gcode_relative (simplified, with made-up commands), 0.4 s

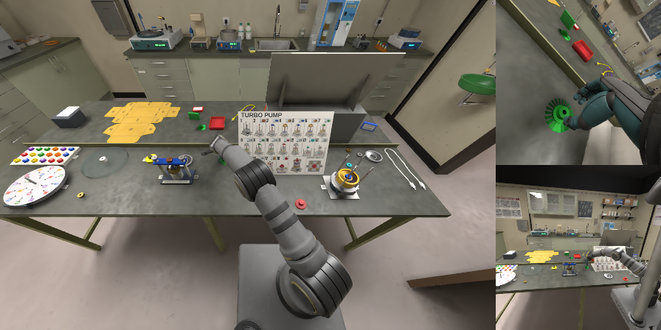R 627 292 46, 6 0 -100, 100 2 6, 36, tips 13 15 104, 18 64 105, 3 64 106. Base. Head 0 50. Camera 17 160 688, 64 0 -77, 0 -100 0

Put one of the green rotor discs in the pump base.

G91 G1 X-0.2 Y-0.1 Z-18.5 A-0.1 B0.5 C0.0 S36.2
